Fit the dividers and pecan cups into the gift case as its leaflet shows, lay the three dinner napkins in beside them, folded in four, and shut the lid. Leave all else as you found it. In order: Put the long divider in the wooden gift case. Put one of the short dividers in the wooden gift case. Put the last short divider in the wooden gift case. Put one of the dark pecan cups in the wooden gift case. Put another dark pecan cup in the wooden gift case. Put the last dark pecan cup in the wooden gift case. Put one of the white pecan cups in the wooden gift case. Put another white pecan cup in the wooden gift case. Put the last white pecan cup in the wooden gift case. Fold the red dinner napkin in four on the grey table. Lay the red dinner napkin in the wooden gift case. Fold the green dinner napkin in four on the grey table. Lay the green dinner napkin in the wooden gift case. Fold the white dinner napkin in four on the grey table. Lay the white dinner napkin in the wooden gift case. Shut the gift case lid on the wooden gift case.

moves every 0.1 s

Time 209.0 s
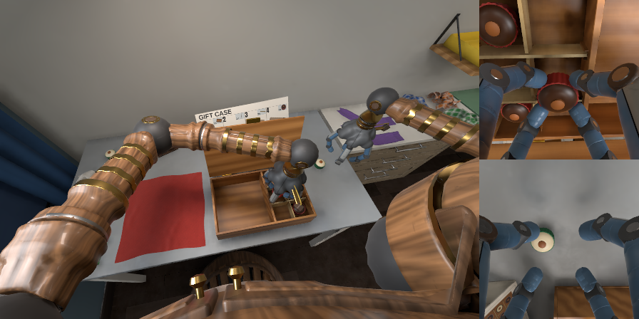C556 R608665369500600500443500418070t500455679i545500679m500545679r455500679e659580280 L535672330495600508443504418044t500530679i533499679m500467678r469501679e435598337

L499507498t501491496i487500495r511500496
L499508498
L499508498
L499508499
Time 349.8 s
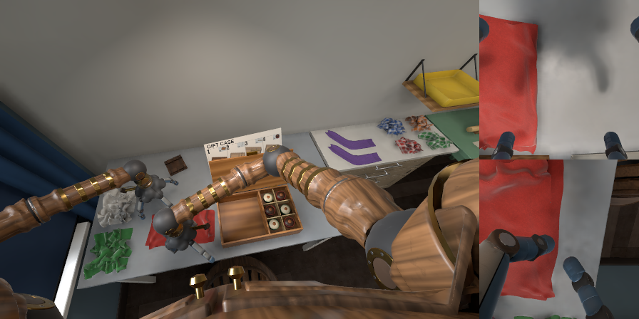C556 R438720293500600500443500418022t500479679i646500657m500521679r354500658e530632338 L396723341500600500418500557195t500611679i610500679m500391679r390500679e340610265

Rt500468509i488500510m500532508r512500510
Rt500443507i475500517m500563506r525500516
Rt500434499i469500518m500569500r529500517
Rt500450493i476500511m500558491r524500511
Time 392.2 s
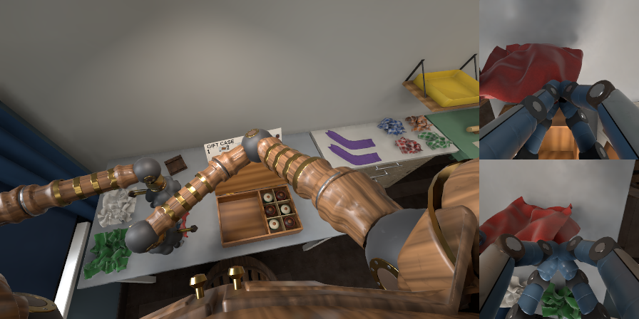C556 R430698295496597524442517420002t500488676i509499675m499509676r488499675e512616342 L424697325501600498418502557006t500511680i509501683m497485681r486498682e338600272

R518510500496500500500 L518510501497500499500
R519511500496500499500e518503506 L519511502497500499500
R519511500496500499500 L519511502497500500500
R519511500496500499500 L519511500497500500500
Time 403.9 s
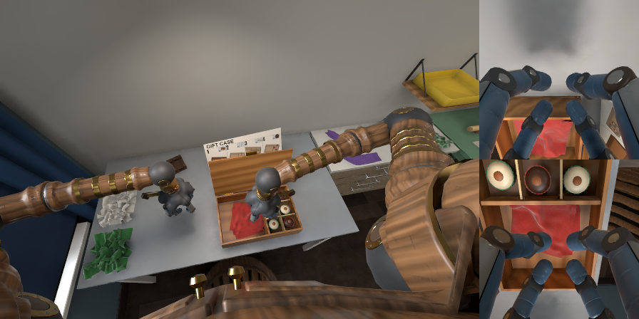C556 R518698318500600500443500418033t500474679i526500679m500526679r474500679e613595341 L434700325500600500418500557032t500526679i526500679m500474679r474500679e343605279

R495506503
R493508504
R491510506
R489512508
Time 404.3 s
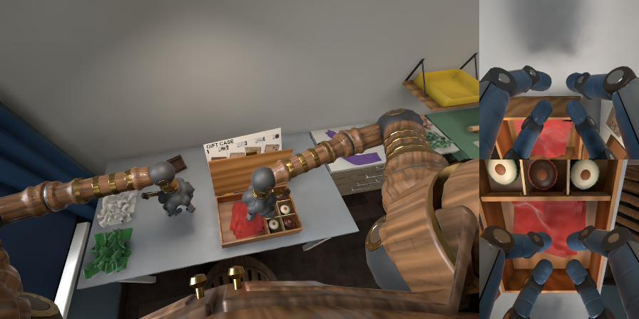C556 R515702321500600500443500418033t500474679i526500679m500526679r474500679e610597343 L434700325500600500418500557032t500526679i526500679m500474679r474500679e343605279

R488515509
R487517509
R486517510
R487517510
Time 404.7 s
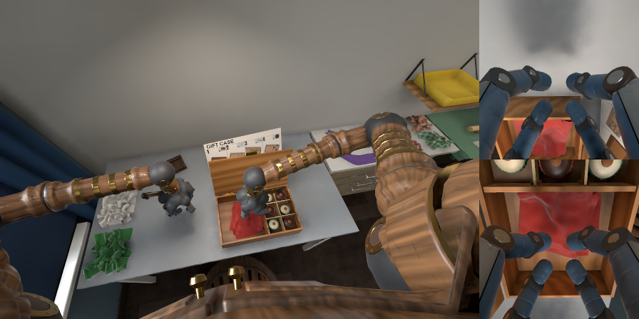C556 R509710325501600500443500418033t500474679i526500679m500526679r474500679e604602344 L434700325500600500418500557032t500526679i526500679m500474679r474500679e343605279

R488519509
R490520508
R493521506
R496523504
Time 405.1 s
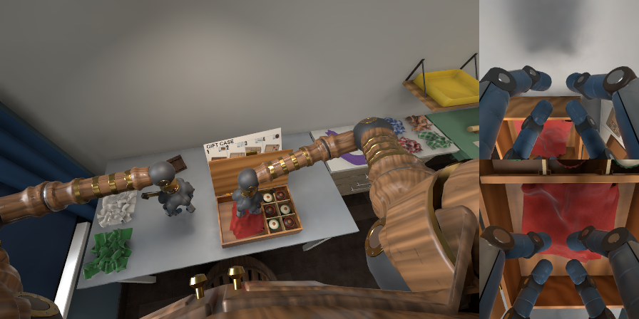C556 R505720329501600500443500418033t500474679i526500679m500526679r474500679e599607345 L434700325500600500418500557032t500526679i526500679m500474679r474500679e343605279

R499525503
R499526502
R500525501
R500523500
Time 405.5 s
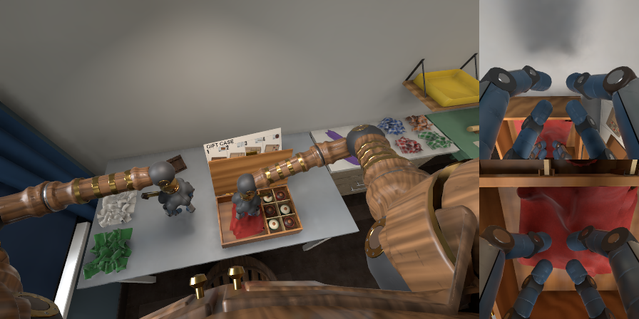C556 R504732330501600500443500418033t500474679i526500679m500526679r474500679e596613343 L434700325500600500418500557032t500526679i526500679m500474679r474500679e343605279

R500522500
R500519500
R501516499
R501513499
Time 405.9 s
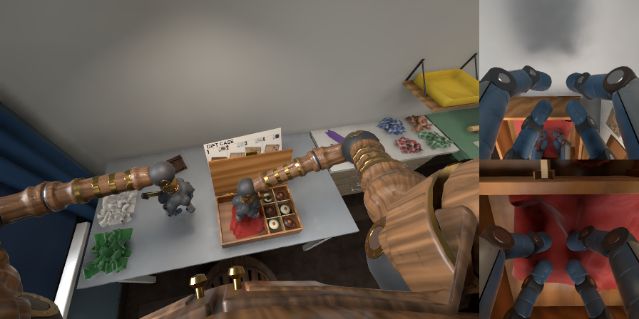C556 R504740330501600500443500418033t500474679i526500679m500526679r474500679e594618341 L434700325500600500418500557032t500526679i526500679m500474679r474500679e343605279

R500510499
R500506499
R501503499
R501502499
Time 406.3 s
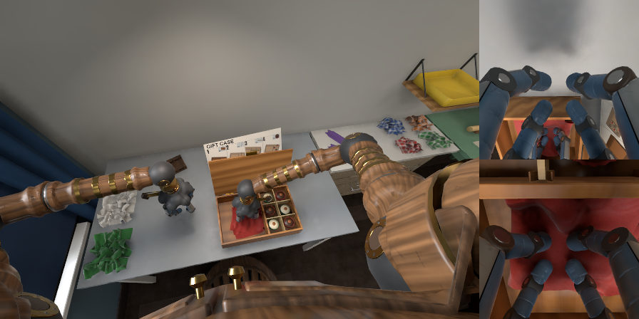C556 R504743330500600500443500418031t500474679i526500679m500525678r474500679e593620340 L434700325500600500418500557032t500526679i526500679m500474679r474500679e343605279

hold
Rm500502501
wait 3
Rr500499500
R501500500r500499499
hold
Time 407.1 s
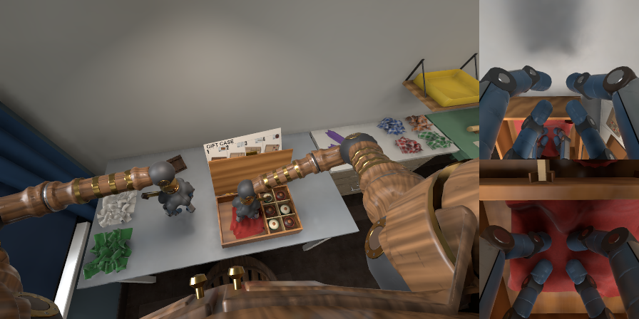C556 R504743331500600500443500418032t500474679i526500679m500525679r474500679e593620340 L434700325500600500418500557032t500526679i526500679m500474679r474500679e343605279

Rm500502501
hold
Rr500500501
hold
Rm500501500
R500500499
R499501499
R497501498500499500500
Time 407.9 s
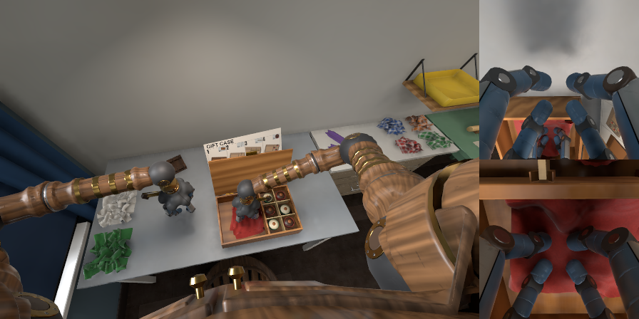C556 R504743331500600500443500418032t500474679i526500679m500526679r475499679e593620340 L434700325500600500418500557032t500526679i526500679m500474679r474500679e343605279

R496501498
R494501498500498500500r499501500
R493500498500497501500
R493500498500497501500
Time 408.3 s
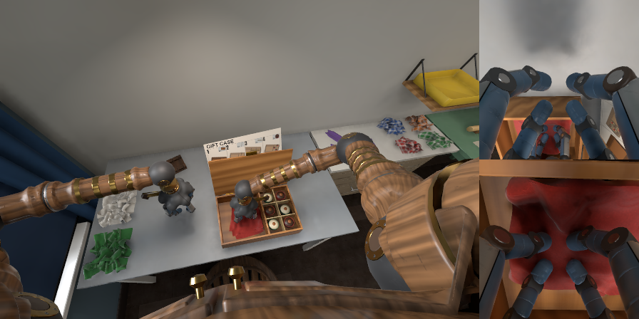C556 R501743330500600500446500416033t500474679i526500679m500526679r475500679e590620341 L434700325500600500418500557032t500526679i526500679m500474679r474500679e343605279

R494501498500498500500
R494501497500498500500
R493500497500498500500t500501500m499501501
R494500498500498500500r498501501
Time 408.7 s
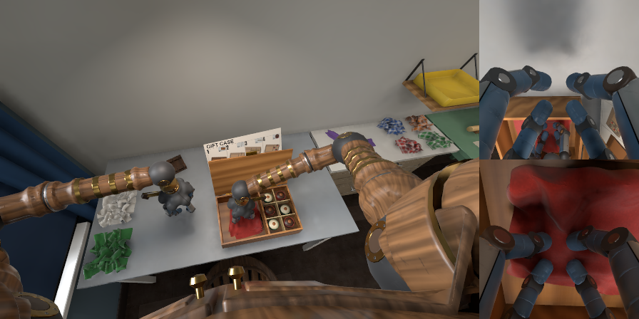C556 R498743330500600500448500414032t500474679i526500679m500526679r475500678e587621342 L434700325500600500418500557032t500526679i526500679m500474679r474500679e343605279

R496501498500498500500
R497501498r497501501
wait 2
Rt500499500
Rr497501501
Ri500501499
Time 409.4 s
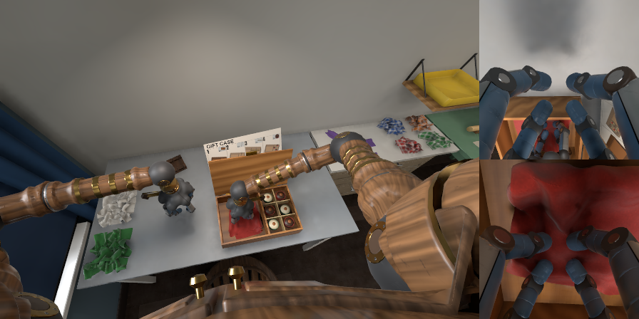C556 R497743329501600499450500414031t500474679i526500679m500525679r475500678e586621343 L434700325500600500418500557032t500526679i526500679m500474679r474500679e343605279

R500500499
R500498499r496501502 L499499499
R500495499i500500501 L497499498
R500488499m500501500r498500501 L493499496
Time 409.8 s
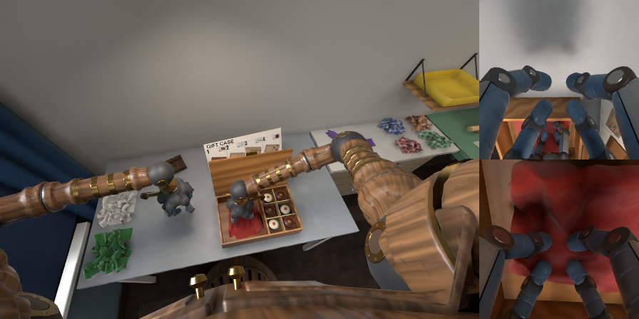C556 R497742329500600499450500414033t500474679i526500678m500526679r472501680e586620343 L433700325500600500418500557032t500526679i526500679m500474679r474500679e343605278

R501482499m500500499r502499499 L490500495
R501475499 L486500494
R500470498 L482499493
R497466497500500500500 L479499492
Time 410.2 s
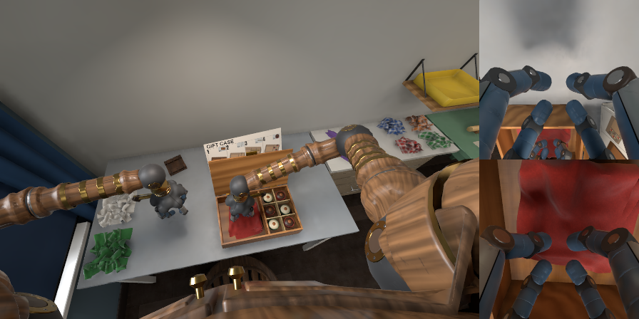C556 R496730329500600500450500414033t500474679i526500679m500526678r473500679e588615345 L425700322500600500418500557032t500526679i526500679m500474679r474500679e339602273

R494464496500501500500r501500500 L478500491
R490465493500503500500 L477500491
R485467492500504500500 L477499491
R482469490500505500500 L477499491
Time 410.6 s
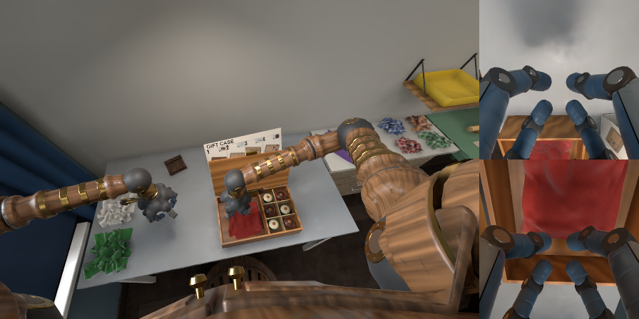C556 R491714326500600500445500416033t500474679i526500679m500526678r474500679e588611348 L415700319500600500418500557032t500526679i526500679m500474679r474500679e333597264

R479472489500505500500 L477500491
R474479489 L476499492
R469486489 L477499492
R466491489 L477501491
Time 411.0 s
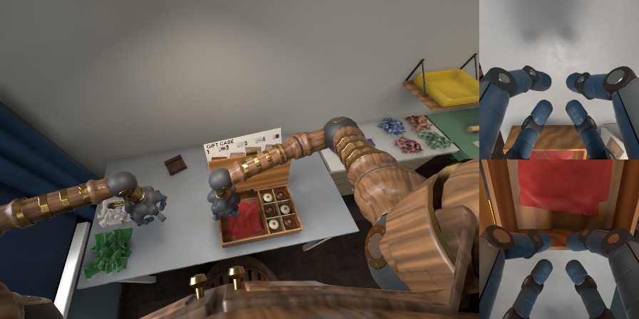C556 R478706322500600500443500418033t500474679i526500679m500526678r474500679e578612350 L404700315500600500418500557032t500526679i526500679m500474679r474500679e329592255

R464493489 L478502490
R464494488 L479502490
R465494488500500500500 L479503490
R465494488 L479504489
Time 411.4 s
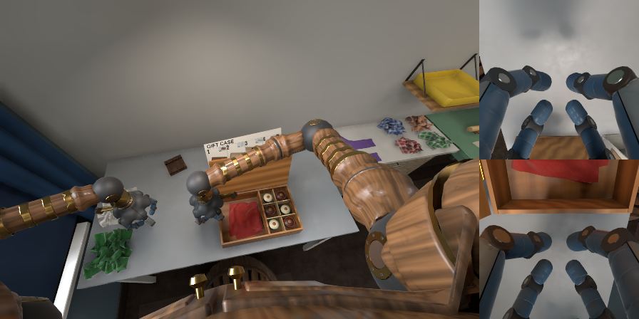C556 R462703317501600500442500418033t500474679i526500679m500526678r474500679e561615351 L394702311500600500418500557032t500526679i526500679m500474679r474500679e327587246

R465494488 L479505489
R467494489 L480505490
R470494490 L482504491
R476495492e473498498 L486503492
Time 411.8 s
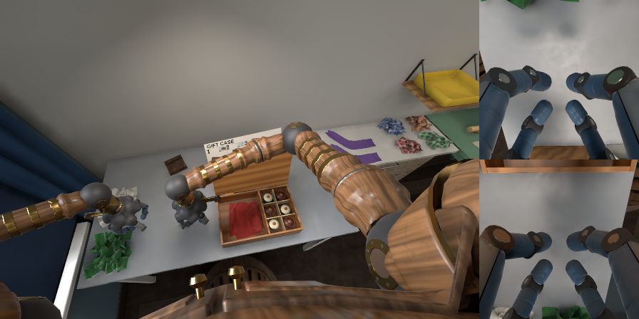C556 R448701313501600500443500418033t500474679i526500679m500526678r474500679e545617350 L385704307500600500418500557032t500526679i526500679m500474679r474500679e326584239

R481496493 L490502494
R488497495 L494501496
R494498497 L496500497
R498499499
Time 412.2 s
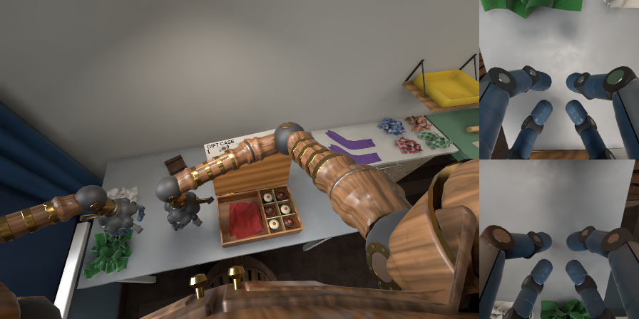C556 R442700312501600500443500418033t500474679i526500679m500526678r474500679e538617350 L382705306500600500418500557032t500526679i526500679m500474679r474500679e325583236

R500499499
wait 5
R502499499 L502499499
hold
L502499499
hold
hold
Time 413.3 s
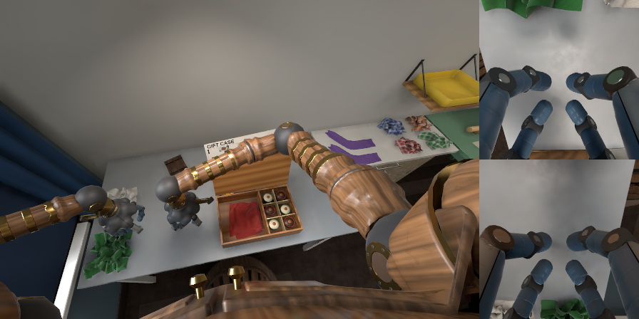C556 R442700312500600500443500418033t500474679i526500679m500526678r474500679e538617350 L382705306500600500418500557032t500526679i526500679m500474679r474500679e325583236

Le501506497
Le503516488
Le506526481
L502499499e508530479
